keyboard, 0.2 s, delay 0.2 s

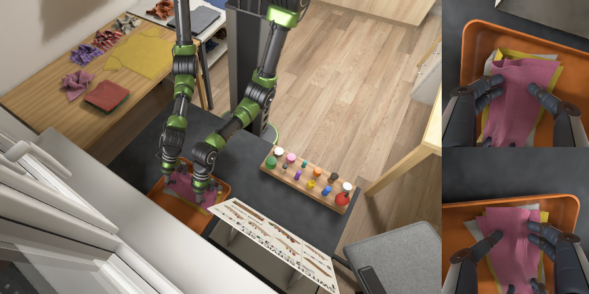R -257 970 442, 4 100 -1, 56 -2 83, 40, tips 0 -29 146, 12 28 146, -12 28 147. L -125 970 358, 5 100 -2, -42 1 -91, 40, tips 0 29 146, 12 -28 147, -12 -28 146. Base. Camera 1000, -6 85 52, 100 7 0

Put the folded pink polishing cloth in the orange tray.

R> a1 f1 x1 L> w1
